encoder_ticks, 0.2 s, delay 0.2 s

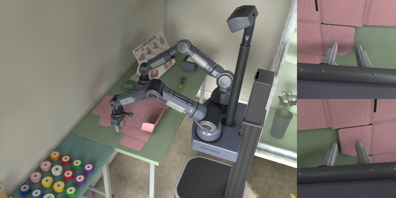R joints -3 63 2 66 -22 54 18, 606 -135 22, 0 7 -100, 1 100 7, 40. L joints 3 60 -5 65 -14 54 2, 609 233 21, 0 -7 -100, 1 100 -7, 40. Torso joints 481. Base. Camera -135 1530 1408, 31 -73 -61, -92 -39 1
2012,2763,2069,2799,1796,2665,2255,40,2080,2731,1987,2786,1889,2666,2069,40,481,0,0,2048

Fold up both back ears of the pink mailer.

2013,2772,2069,2798,1793,2659,2246,40,2079,2731,1985,2795,1889,2656,2077,40,481,0,0,2048
